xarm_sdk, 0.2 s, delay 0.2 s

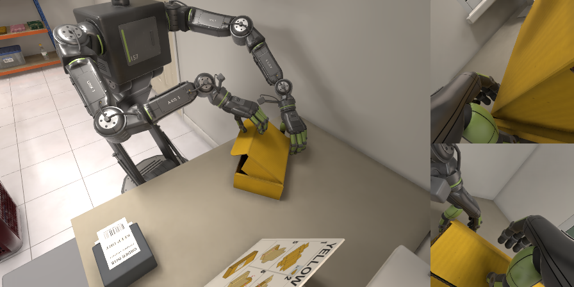R 596 34 972, 35 13 -93, 86 34 37, 49, tips 15 15 124, 21 79 126, 4 79 126, -13 79 122, -27 80 109. L 692 160 852, 13 -11 -98, -80 57 -17, 67, tips 15 -6 124, 21 -87 125, 4 -88 125, -13 -88 122, -27 -90 109. Base. Camera 872 -531 1460, -46 58 -67, 79 62 0
right.set_servo_cartesian([596.1, 33.8, 971.9, 158.0, 0.3, 111.7])
right.set_gripper_position(435)
right.move_thumb(15.2, 15.2, 124.4)
right.move_index(21.4, 79.4, 125.7)
right.move_middle(3.8, 79.3, 125.6)
right.move_ring(-12.7, 79.3, 121.6)
right.move_little(-27.5, 80.5, 109.4)
left.set_servo_cartesian([692.0, 159.6, 851.6, -170.0, -0.8, -125.6])
left.set_gripper_position(589)
left.move_thumb(15.0, -5.9, 124.3)
left.move_index(21.1, -87.1, 125.4)
left.move_middle(4.2, -87.6, 125.1)
left.move_ring(-12.7, -87.8, 121.9)
left.move_little(-27.4, -89.9, 108.9)
base.move(0.0, 0.0, 0.0)

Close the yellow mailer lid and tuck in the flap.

right.set_servo_cartesian([602.1, 37.6, 958.2, 161.7, 0.6, 112.1])
right.set_gripper_position(545)
right.move_thumb(16.2, 5.2, 123.4)
right.move_index(21.3, 82.0, 125.6)
right.move_middle(3.8, 81.5, 125.0)
right.move_ring(-12.6, 81.4, 121.5)
right.move_little(-27.5, 84.5, 109.4)
left.set_servo_cartesian([688.4, 160.0, 851.0, -170.1, -0.9, -125.2])
left.set_gripper_position(583)
left.move_thumb(15.1, -6.0, 124.3)
left.move_index(21.8, -87.3, 125.3)
left.move_middle(4.0, -87.5, 124.9)
left.move_ring(-12.7, -87.9, 121.9)
left.move_little(-27.3, -90.2, 109.4)
